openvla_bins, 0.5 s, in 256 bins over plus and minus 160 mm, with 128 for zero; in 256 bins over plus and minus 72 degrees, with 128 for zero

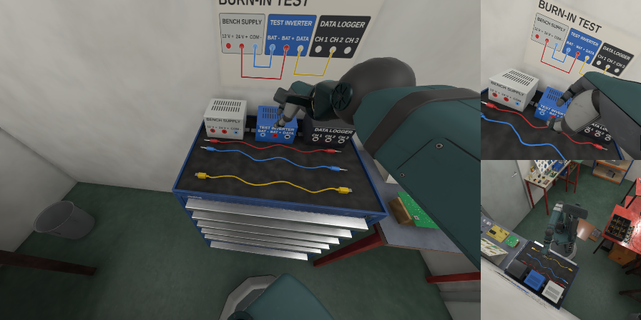R 102 -113 419, -32 34 89, 24 -87 42, 16, tips 15 24 124, 16 67 125, 6 43 74. Base. Head 55 50. Camera 1441, 0 -64 -77

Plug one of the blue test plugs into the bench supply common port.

53 146 216 118 116 135 35 127 126 130 126 135 130 128 128 129 128 128 128 128 128
